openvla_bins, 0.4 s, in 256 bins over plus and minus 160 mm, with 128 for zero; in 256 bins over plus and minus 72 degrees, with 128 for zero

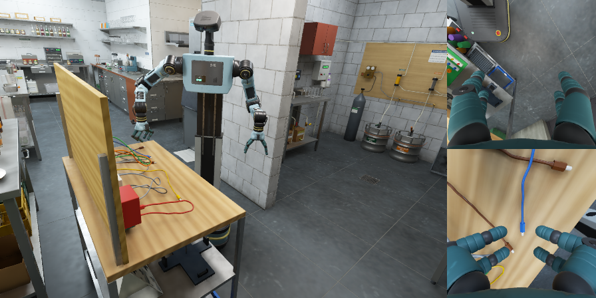R -510 -48 1538, -6 92 40, 49 -32 81, 37, tips 19 -26 111, 19 26 111, -19 26 111, -19 -26 111. L 202 12 1510, -5 92 39, 100 7 -5, 112, tips 19 66 131, 19 -66 131, -19 -66 131, -19 66 131. Base. Camera 1540, 5 -92 -39

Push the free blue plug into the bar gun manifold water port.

131 147 135 128 128 128 82 128 128 128 128 128 128 128 128 128 128 128 128 128 128 128 128 128 128 255 128 128 128 128 128 128 128 128 128 128 128 128 128 128 128
